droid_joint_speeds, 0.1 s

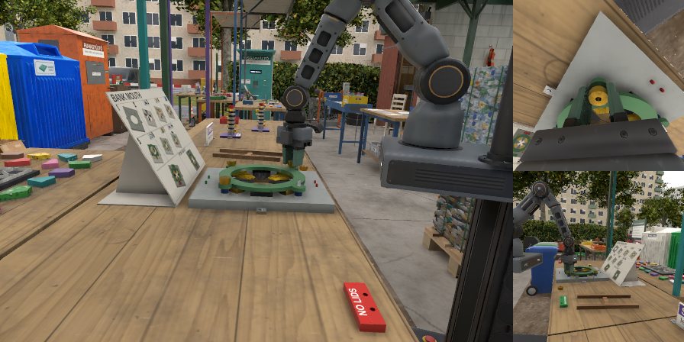R joints -4 34 123 1 23 119, 428 27 70, 0 0 -100, -90 43 1, 27. Torso joints 589. Base. Camera 222 1007 302, 30 -92 -26, -95 -32 3

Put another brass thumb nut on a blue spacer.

[0.01, -0.01, 0.01, 0.04, -0.03, 2.12, 0.81, 0.000, 0.000, 0.000, 0.00]
